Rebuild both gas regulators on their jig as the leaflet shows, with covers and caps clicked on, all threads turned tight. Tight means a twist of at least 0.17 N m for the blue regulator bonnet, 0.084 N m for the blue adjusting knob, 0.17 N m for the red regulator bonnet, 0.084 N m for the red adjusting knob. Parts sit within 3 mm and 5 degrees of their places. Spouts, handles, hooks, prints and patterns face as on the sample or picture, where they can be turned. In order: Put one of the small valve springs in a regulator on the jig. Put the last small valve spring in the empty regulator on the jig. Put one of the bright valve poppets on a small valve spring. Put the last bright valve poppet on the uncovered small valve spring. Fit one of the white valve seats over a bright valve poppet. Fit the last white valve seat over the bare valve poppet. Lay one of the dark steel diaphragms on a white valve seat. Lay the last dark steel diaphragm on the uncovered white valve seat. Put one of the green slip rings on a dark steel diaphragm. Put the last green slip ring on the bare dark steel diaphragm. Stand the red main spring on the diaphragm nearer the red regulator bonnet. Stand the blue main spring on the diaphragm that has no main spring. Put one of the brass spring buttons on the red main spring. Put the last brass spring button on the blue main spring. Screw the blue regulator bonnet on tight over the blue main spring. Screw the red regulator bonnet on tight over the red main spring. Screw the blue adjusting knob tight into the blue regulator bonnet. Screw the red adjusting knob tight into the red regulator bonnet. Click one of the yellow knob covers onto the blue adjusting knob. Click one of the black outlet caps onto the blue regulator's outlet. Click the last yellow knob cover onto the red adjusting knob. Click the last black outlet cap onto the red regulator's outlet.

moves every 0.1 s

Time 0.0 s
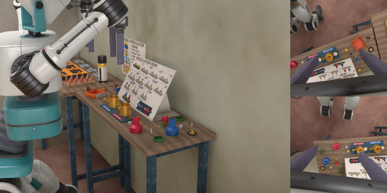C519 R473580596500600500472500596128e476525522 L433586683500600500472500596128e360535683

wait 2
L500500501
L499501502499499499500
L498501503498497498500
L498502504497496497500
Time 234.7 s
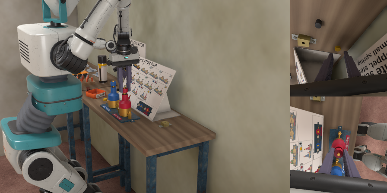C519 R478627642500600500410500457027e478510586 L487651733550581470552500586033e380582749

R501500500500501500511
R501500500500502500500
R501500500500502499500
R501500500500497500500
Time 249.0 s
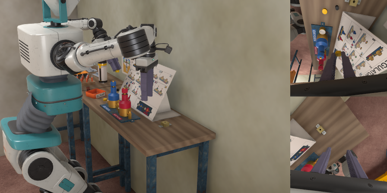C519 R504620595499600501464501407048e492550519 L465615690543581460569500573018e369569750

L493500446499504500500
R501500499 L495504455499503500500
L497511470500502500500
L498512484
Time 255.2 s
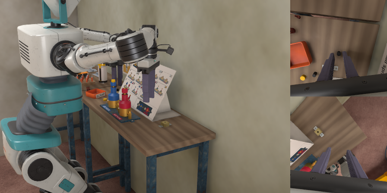C519 R505620593500600500464500407048e492552518 L461651740500600500572500569026e388574749

hold
hold
L500505500
L500509500
L500511500
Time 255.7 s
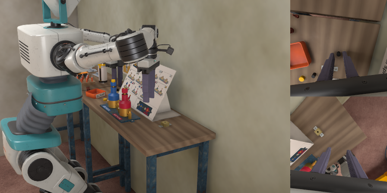C519 R505620593500600500464500407048e492552518 L461652740500600500572500569026e388575749

L500510500
L500507500
L500505500
hold
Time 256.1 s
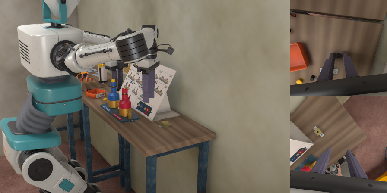C519 R505620593500600500464500407048e492552518 L462656740500600500572500569026e388576749

hold
L500500500500500500474
hold
hold
hold
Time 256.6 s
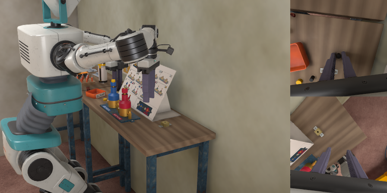C519 R505620593500600500464500407048e492552518 L462657740500600500572500569013e388576749

hold
hold
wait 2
L500488500
L500476498
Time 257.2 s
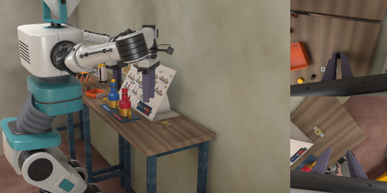C519 R505620593500600500464500407048e492552518 L462653740500600500572500569012e388576749

L502466492500501500500e500486501
L503461484500502500500e505483499
L505463473500503500500e510486498
L507470463500504500500e514489497
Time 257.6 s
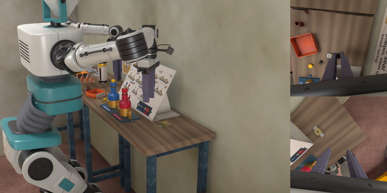C519 R505620593500600500464500407048e492551518 L463637731501600501575499566012e389569749

L509478456500504501500e521490495
L509484452499504501500e525491493
L510489451499504500500e528494491
L510493450499504500500e530495489
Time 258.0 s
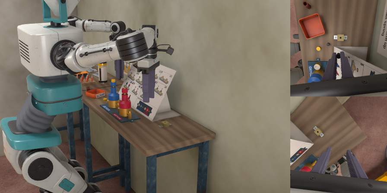C519 R505620593500600500464500407048e492551518 L467631709500600500579500562012e400566746

L510497449499505500500e530496488
L510499449499505500500e532497485
L509500448500504500500e535497481
L510500449500504500500e534496479
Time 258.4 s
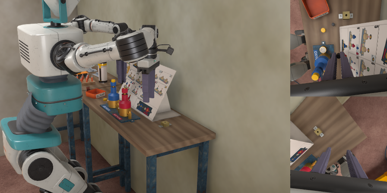C519 R505620593500600500464500407048e492552518 L471630689500600501582500557012e415564738

L510501449499504500500
L508503449499504500500
L505507451499504499500
L501511457499504499500
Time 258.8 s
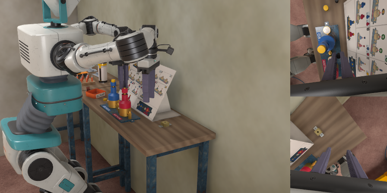C519 R505620593500600500464500407048e492552518 L475632667500600500586500551012e430564727

L492518472500503500500
L485523487500502500500
L485524496
L488520500
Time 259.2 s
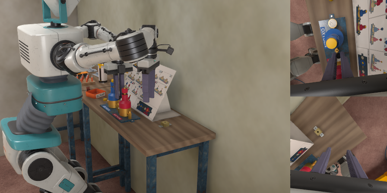C519 R505620593500600500464500407048e492552518 L469642659500600500587500549012e433568724

L494512501
L498504501
hold
hold
L500502500
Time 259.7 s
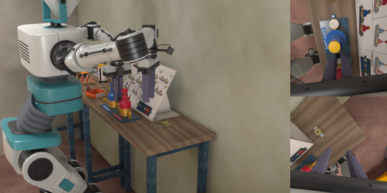C519 R505620593500600500464500407048e492552518 L468644659500600500587500549012e432570725

L500504501
L500507501e500500500
L500510500
L500511500
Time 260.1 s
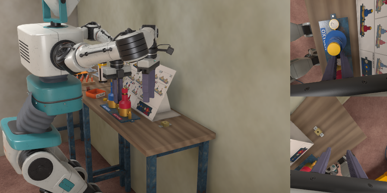C519 R505620593500600500464500407048e492552518 L468646660500600500587500549012e432571725

L500510500
L500511500
L500516500
L500517500
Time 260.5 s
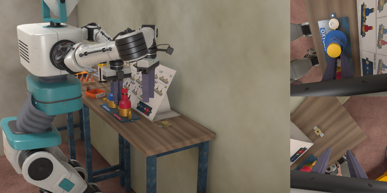C519 R504620593500600501464500407048e492551518 L468648660500600501587499549012e432572725

hold
L500513500
L500507500
L500503500
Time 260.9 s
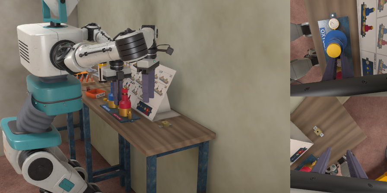C519 R505620593500600500464500407048e492552518 L468649660500600500587500548012e432572725

L500499500
L500498500
hold
hold
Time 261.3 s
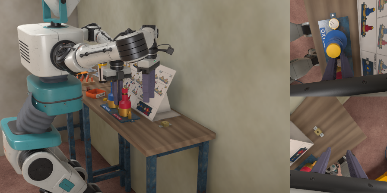C519 R505620593500600500464500407048e492552518 L468648660500600500587500548012e432572725

hold
L500498500500500500510
L500498500500501500508
hold
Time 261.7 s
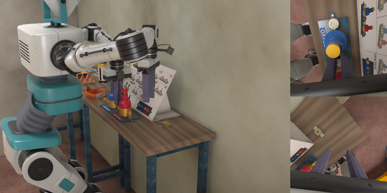C519 R505620593500600500464500407048e492552518 L468648659500600500588500548020e432572725

hold
L500498500500499500500
L500488500
L500475501500497500514
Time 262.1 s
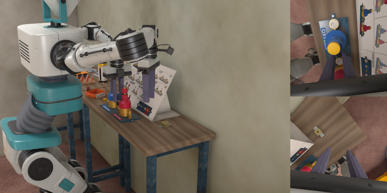C519 R505620593500600500464500407048e492552518 L468644660500600500587500549020e432571725

L500461502500488500500
L499451504500479500500e494471503
L499447509500474500500e492468502
L499450514500471500500e488471505
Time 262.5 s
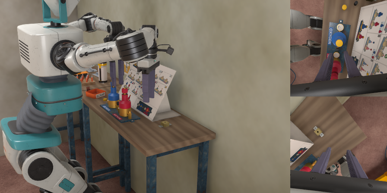C519 R505620593500600500464500407048e492552518 L468623662501600500567500575034e429559726

L499462523500472501500
L498478532500474501500
L495499540500473500500
L491517543500471500500
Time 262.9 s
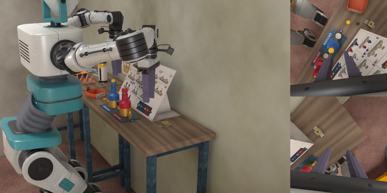C519 R505620593500600501464500407048e492551518 L467615675501600500535500594034e420554734

L485530540500470501500
L481538534500470500500
L478542528500470500500e469517517
L477544523500470500500e472516513
